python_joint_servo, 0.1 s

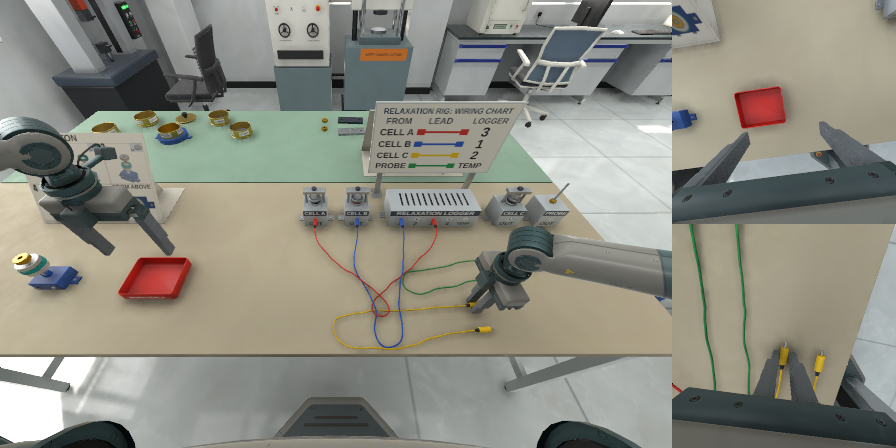R joints 64 71 -94 126 -114 73 -34, 416 -376 834, 0 0 -100, -100 -6 0, 19. L joints -33 117 17 121 101 -63 40, 463 449 1027, 0 0 -100, 0 -100 0, 128. Torso joints 768. Base. Head 0 49. Camera 132 0 1491, 66 0 -75, 0 -100 0
right.servo_j([1.118, 1.233, -1.635, 2.194, -1.995, 1.269, -0.602])
right.gripper.move(0.019)
left.servo_j([-0.584, 2.037, 0.301, 2.105, 1.760, -1.097, 0.695])
left.gripper.move(0.128)
torso.move(0.768)
base.move(0.000, 0.000, 0.000)
head.move(0.000, 0.850)

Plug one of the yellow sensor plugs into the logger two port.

right.servo_j([1.117, 1.235, -1.635, 2.197, -1.999, 1.268, -0.600])
right.gripper.move(0.000)
